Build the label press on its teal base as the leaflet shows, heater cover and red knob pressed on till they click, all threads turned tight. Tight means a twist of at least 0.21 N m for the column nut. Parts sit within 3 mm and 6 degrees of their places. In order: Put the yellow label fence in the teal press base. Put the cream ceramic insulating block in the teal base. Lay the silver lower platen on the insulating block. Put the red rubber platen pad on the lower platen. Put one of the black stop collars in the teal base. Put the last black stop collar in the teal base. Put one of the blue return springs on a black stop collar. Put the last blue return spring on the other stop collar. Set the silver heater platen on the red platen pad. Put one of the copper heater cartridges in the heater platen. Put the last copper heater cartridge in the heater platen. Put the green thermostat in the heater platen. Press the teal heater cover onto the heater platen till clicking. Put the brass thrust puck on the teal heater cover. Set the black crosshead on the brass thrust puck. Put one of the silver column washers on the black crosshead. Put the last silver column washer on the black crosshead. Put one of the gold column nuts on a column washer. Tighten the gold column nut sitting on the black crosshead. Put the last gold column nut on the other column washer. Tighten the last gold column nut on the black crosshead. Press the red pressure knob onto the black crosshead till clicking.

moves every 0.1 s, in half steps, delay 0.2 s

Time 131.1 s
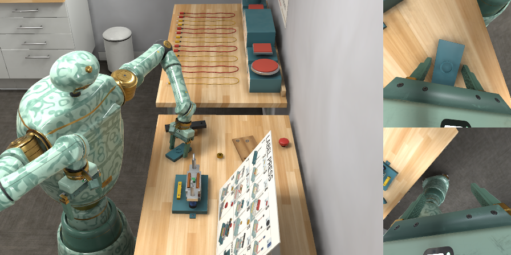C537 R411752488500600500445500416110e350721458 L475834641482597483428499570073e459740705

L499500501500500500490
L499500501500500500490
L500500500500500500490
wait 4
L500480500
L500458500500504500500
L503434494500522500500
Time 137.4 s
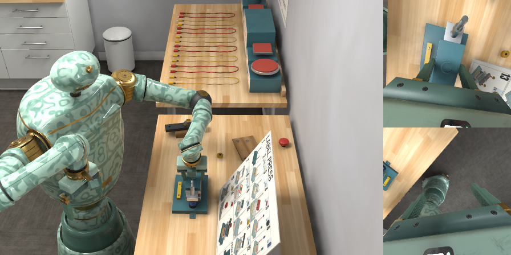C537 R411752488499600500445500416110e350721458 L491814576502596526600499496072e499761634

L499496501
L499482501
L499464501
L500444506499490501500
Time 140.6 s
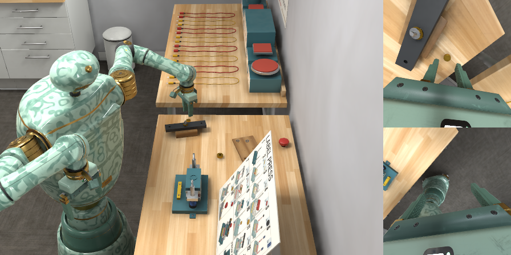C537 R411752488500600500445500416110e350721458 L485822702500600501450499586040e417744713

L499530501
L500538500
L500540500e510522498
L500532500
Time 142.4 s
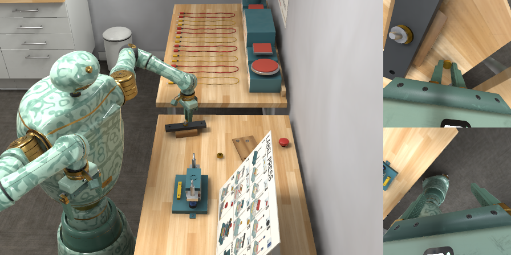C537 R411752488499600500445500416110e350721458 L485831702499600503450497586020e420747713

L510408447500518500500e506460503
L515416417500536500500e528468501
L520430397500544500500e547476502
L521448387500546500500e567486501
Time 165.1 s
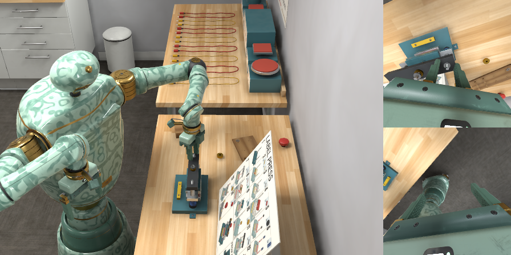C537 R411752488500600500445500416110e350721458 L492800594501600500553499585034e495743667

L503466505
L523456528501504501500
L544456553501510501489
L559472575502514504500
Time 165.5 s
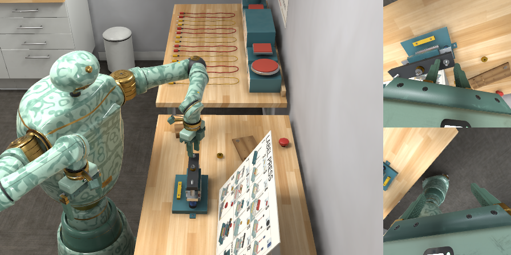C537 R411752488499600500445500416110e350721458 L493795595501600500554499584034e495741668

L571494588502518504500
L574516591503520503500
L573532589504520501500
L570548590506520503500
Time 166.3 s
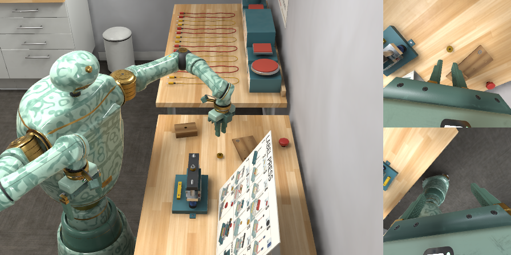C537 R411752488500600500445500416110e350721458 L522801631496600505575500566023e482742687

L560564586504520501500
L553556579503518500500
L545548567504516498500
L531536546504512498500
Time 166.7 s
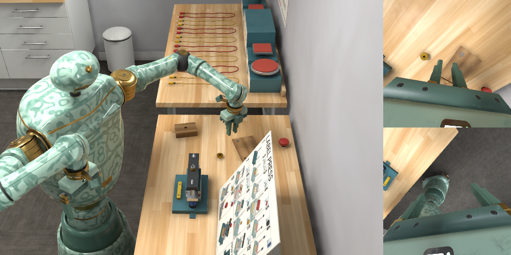C537 R411752488500600500445500416110e350721458 L535815650494599508584501554023e481745689

L520526529503508500500
L509512514501504499500
hold
hold
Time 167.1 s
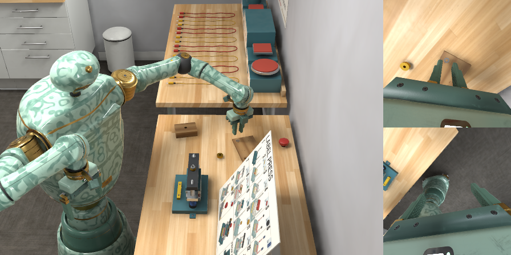C537 R411752488500600500445500416110e350721458 L541822659494599510588501547023e482747687

hold
L499516499
L497532500e507502493
L497540500
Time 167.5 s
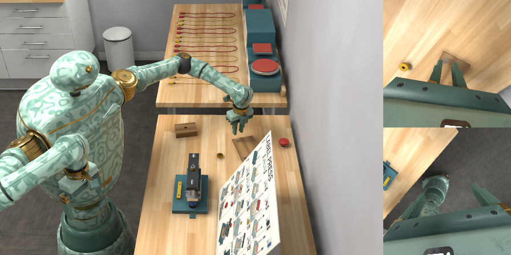C537 R411752488500600500445500416110e350721458 L541823659495599510588500547023e482747687

L499542501
L499534501
L500520500
L499510499
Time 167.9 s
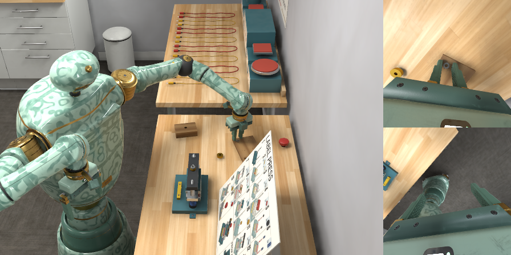C537 R411752488499600500445500416110e350721458 L540832660495599510588500547023e483749685

hold
hold
L499504501500500500490
hold
hold
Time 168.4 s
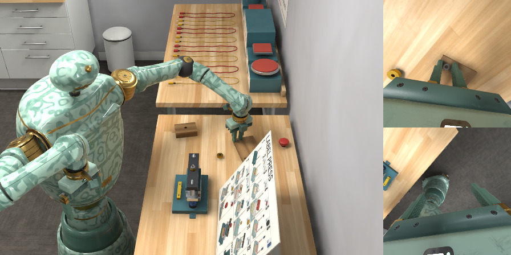C537 R411752488500600500445500416110e350721458 L540833659495599510588500547023e484749684

L499504501501500501497
hold
hold
hold
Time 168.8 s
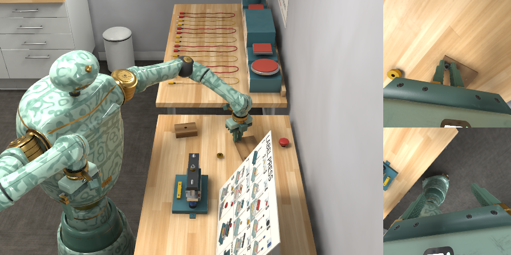C537 R411752488500600500445500416110e350721458 L540833659495599510588500547014e484749684

hold
L499484501
L497462497500502500500
L487446470500512500500
L474438439500524500500
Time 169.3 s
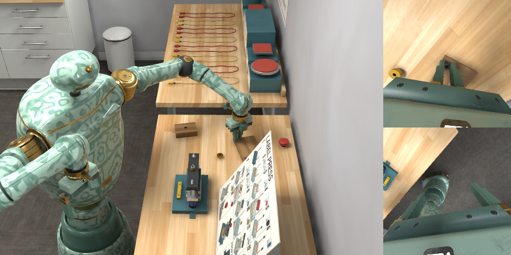C537 R411752488499600500445500416110e350721458 L540831659495599511588500547014e484749685

L461436417500542500500
L458438406500556500500
L456436399500564500500
L455436398500566500500
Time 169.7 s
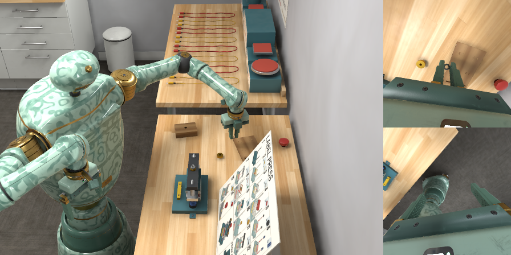C537 R411752488499600500445500416110e350721458 L534818645498599511597499525014e482746687

L453436396501566501500
L453436396501566501500e533486457
L453438396500566500500
L452440395500566500500
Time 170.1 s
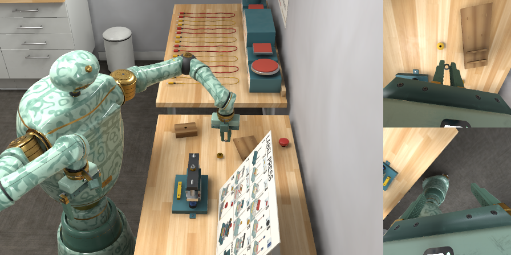C537 R411752488499600500445500416110e350721458 L525804623504599511597499476014e486745682

L449448395500562500500
L449454395500554500500
L447462394500532500500
L443470390499512501500
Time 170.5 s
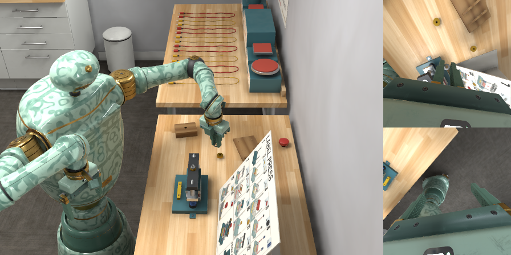C537 R411752488499600500445500416110e350721458 L514791599509599508575498434014e494741669

L443486390
L443498390
L446510401
L453520415
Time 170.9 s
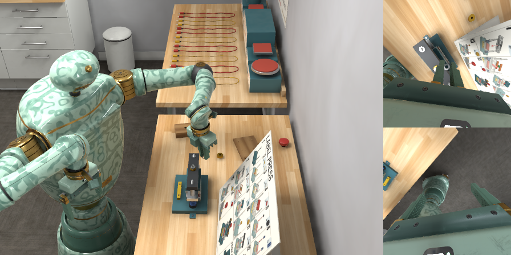C537 R411752488499600500445500416110e350721458 L501786575509599507568499426014e501737647

L467522441
L480520466
L492512485
hold
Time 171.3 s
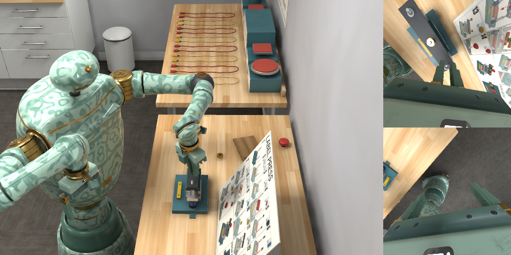C537 R411752487499600500445500416110e350721458 L492790558509599507568499426014e502737627

hold
hold
L499508501
L497516503
L499518501
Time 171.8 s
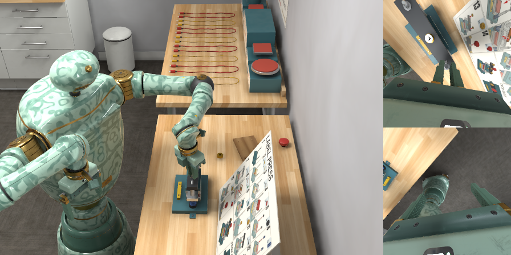C537 R411752488500600500445500416110e350721458 L491791557509599506568499426014e501738625

L499516501
L499512501
L500508500
L500508500
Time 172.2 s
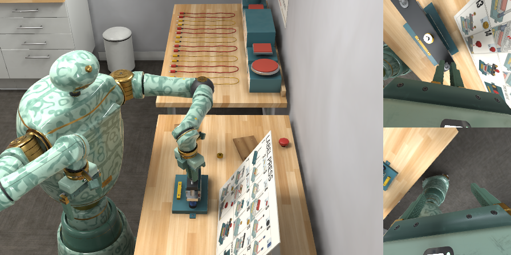C537 R411752488499600500445500416110e350721458 L491795557509599506568499427014e501740625

L499506501
L499502501
hold
hold
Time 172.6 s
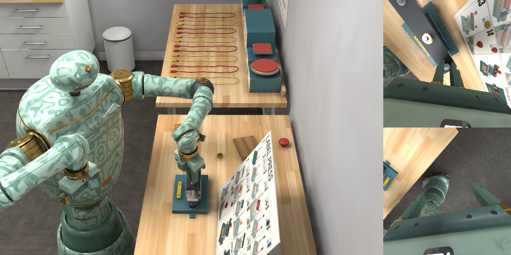C537 R411752488500600500445500416110e350721458 L491797557509599506568499427014e501742625

L500504500
L500510500
L500510500
L500508500
hold
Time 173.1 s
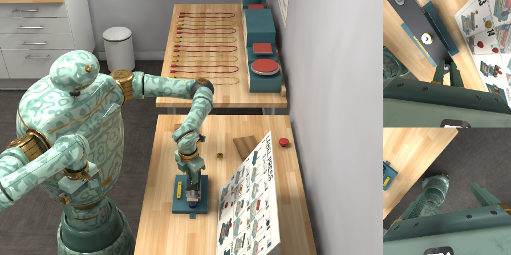C537 R411752488500600500445500416110e350721458 L491798557509599506568499427014e501743625

L499502501500500500520
hold
hold
hold
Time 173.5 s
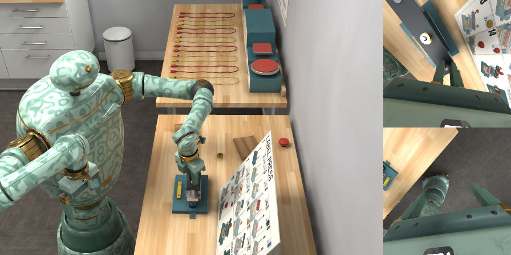C537 R411752488500600500445500416110e350721458 L491800557509599506568499426020e501743625

L500496500
L499480501500498500500
L502460507500494500511
L514442529499480501500
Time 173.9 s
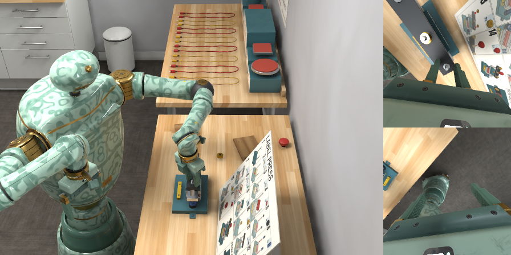C537 R411752488499600500445500416110e350721458 L491799557509599506568499427034e501743625

L527436557497464503500
L542454588497454503500
L550480609497450503500
L550504615497450503500
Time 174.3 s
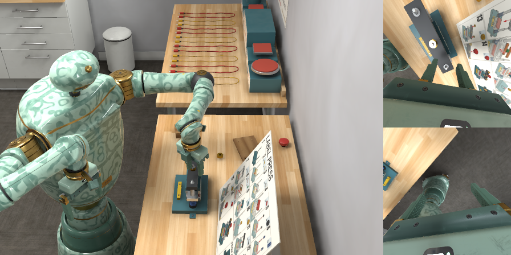C537 R411752487500600500445500416110e350721458 L494788563507600506578498438045e502735632

L549520616497448503500
L545536618497448503500
L537546614497450503500
L534556611497450500500
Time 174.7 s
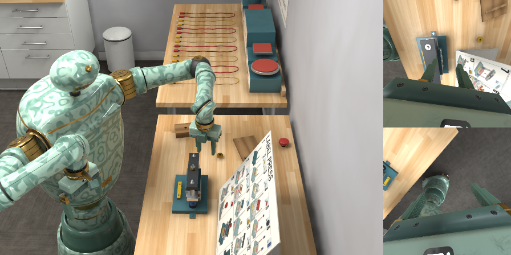C537 R411752488500600500445500416110e350721458 L506788588503600505596499471045e498734658

L531566606497448500500
L528574600497450500500
L526580593497452500500
L523580582499454499500
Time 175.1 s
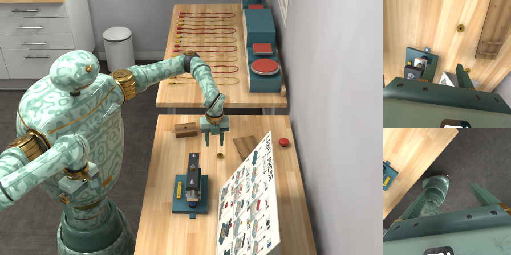C537 R411752488500600500445500416110e350721458 L514800612500600503599500510045e489740679

L518574564497460497500
L512558538497472497500
L505540518499482499500
L503518505
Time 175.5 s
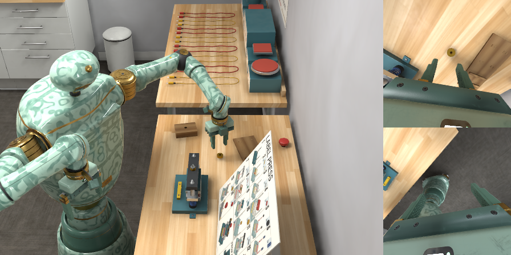C537 R411752488500600500445500416110e350721458 L520818631500600501590500543045e481744689

L500504500
hold
hold
hold
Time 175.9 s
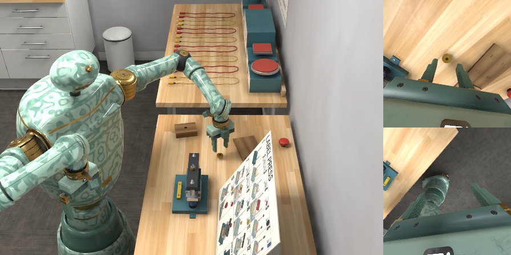C537 R411752488500600500445500416110e350721458 L520823633500600501586500551045e480745689

hold
L500514500
L500532500
L500542500
L500542500
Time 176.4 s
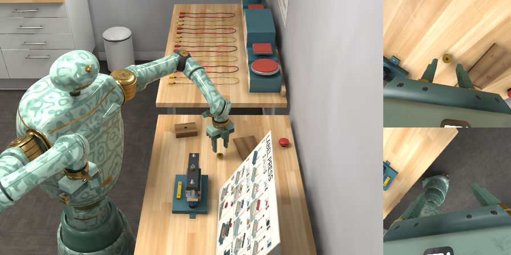C537 R411752488500600500445500416110e350721458 L520825633500600501586499550045e480745689

L500534500
L500520500500498500500
L500510500
L500502500
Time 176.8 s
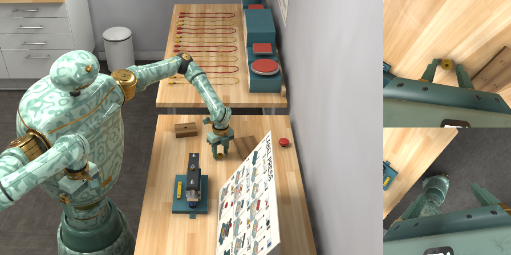C537 R411752488500600500445500416110e350721458 L520833633500600501586500550045e482747687

hold
L499498501500500500460
L499498501500500500460
L500498500500500500472
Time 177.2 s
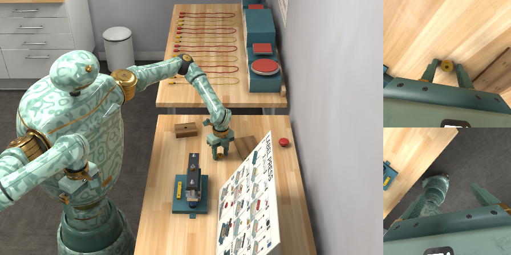C537 R411752488500600500445500416110e350721458 L520835633500600501586500551045e483748686

hold
hold
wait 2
L497480500
L499458499500496500500
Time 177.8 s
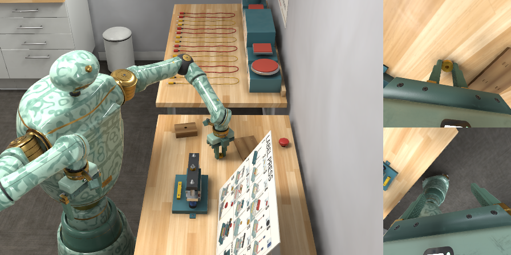C537 R411752488500600500445500416110e350721458 L521835633500600501586500551025e483748686

L497436495500478500500
L492418488500456500500
L484404473501442501500
L475402459500434503500
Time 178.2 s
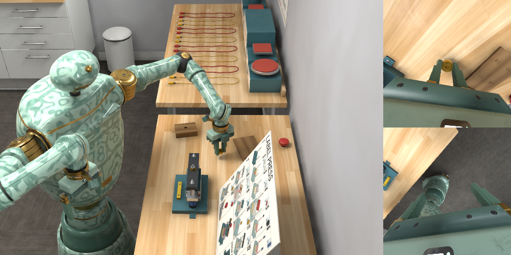C537 R411752488499600500445500416110e350721458 L520826632500600501582499557025e481746688

L470406449500430503500
L466408445500430503500
L457416437500430503500
L447428431500428503500e532472461
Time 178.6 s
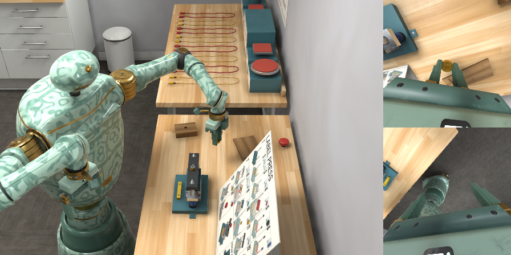C537 R411752488499600500445500416110e350721458 L516806624500600500546500589025e481742688

L438448423501430501500
L433470419501432501500
L435492420500434503500
L444508431499444501500
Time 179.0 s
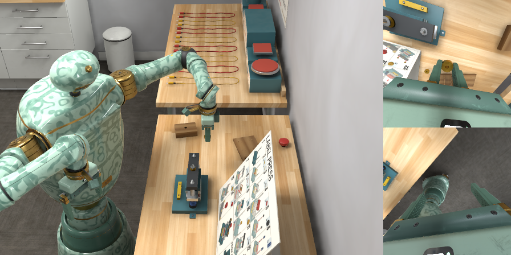C537 R411752488499600500445500416110e350721458 L505790609500600500495500600025e488737680

L464520457499464501500
L480524480497482500500
L493516493
hold
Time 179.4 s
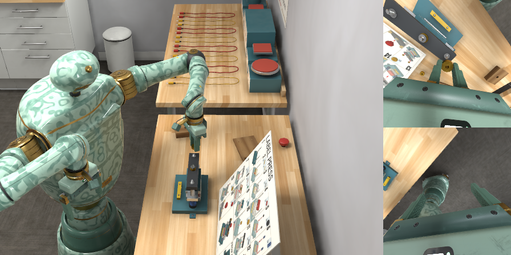C537 R411752487499600500445500416110e350721458 L493791595499600500456499590025e495734668

L500500500
hold
L499500501
L499504501
L499508501
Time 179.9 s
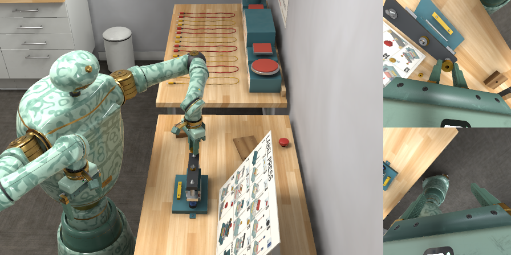C537 R411752488500600500445500416110e350721458 L493793594499600499453500589025e495735667

L499512501
L499514501
L499514501
L499516501
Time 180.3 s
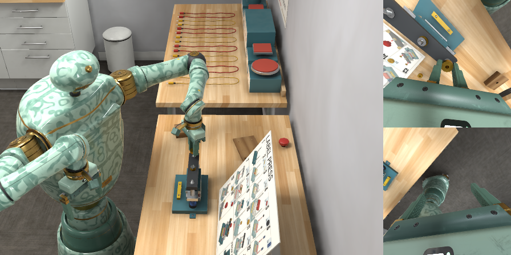C537 R411752488500600500445500416110e350721458 L492795594499600499453500589025e495736667

hold
hold
hold
L499502501500514500500
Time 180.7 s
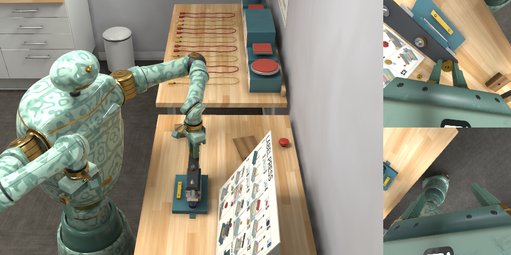C537 R411752488500600500445500416110e350721458 L493798594500600499453501588025e495737667

L499502501500532500500
L499502501500564500500
L499502501500594500500
L499502501500608500500
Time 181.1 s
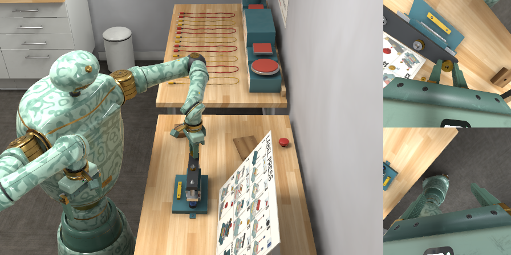C537 R411752488500600500445500416110e350721458 L493798594499600499470500595025e495737667

L499502501500610500500
L499502501500608500500
L499502501500610500500
L499502501500610500500
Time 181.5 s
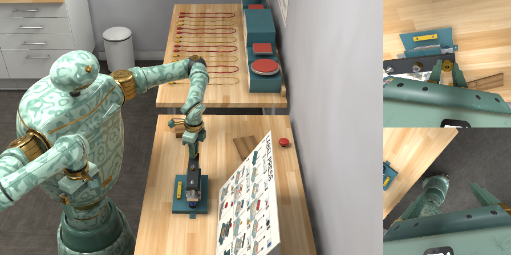C537 R411752488500600500445500416110e350721458 L493798594499600500547500588025e495740667

L499502501499610499500
L499502501499608499500
L499502501500608500500
L499502501500610500500
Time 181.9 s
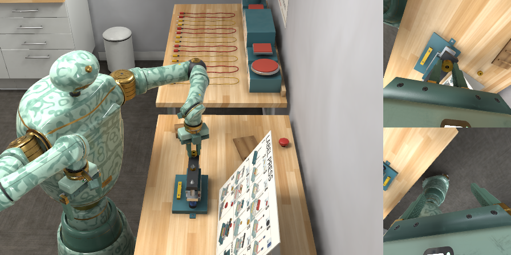C537 R411752488500600500445500416110e350721458 L492798594499600500597501525025e495743667

L499502501500610500500
L499502501500610500500
L499502501499610499500
L499502501499612499500
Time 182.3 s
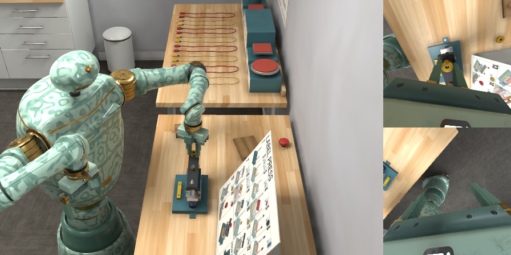C537 R411752488500600500445500416110e350721458 L492798594499600501584501446025e495746666

L499502501499610499500
L499502501499610499500
L499502501500608500500
L499502501500610500500
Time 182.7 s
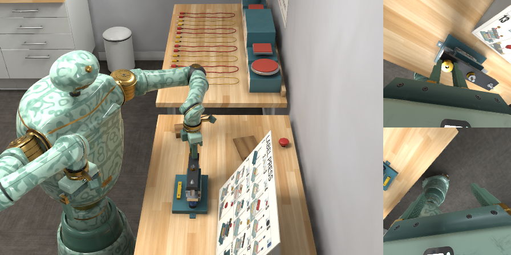C537 R411752488500600500445500416110e350721458 L492798594500600500516500401025e495750666

L499502501499610499500
L499502501500610500500
L499502501500610500500
L499502501500612500500
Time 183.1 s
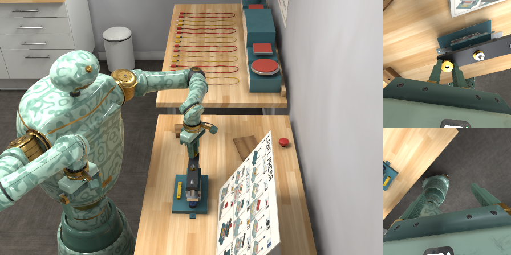C537 R411752488500600500445500416110e350721458 L492798594501600500446500416025e494753666

L499502501500610500500
L499502501500608500500
L499502501500610500500
L497502500500612500500e494534495
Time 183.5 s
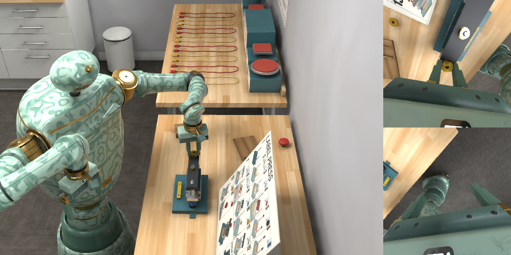C537 R411752488500600500445500416110e350721458 L492798594500600499400500492025e493758666

L499502501500604500500
L497502500500566500500
hold
hold
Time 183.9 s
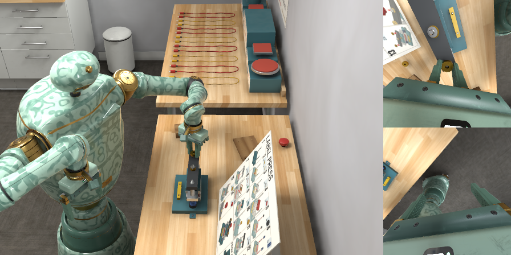C537 R411752488499600500445500416110e350721458 L492798594499600499423500563025e493763665

hold
L497500500500488500513
L497498500500468500500
L499498501501436499500
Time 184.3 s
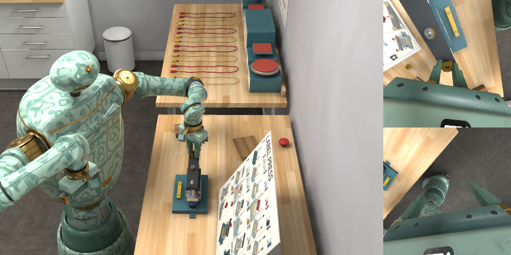C537 R411752488500600500445500416110e350721458 L492798594499600499424500565025e492764664

L499498501500406500500
L500498500500394500500
L500498500500390500500
L500500500499392499500
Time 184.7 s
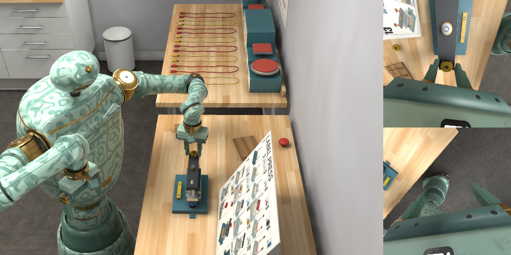C537 R411752488500600500445500416110e350721458 L492798594500600500401500515038e493760665

L500500500499394499500
L500498500497392500500
L500498500499390501500
L499498501500392500500
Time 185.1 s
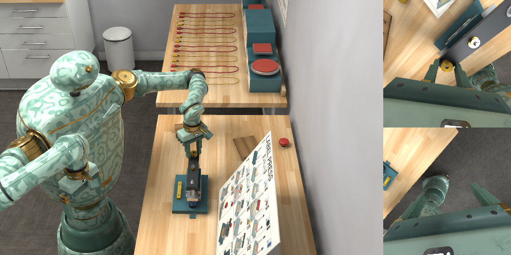C537 R411752488500600500445500416110e350721458 L492798594501600500422500438038e494755666

L499498501500390500500
L499500499500392500500
L500500500500392500500
L500500500500394500500
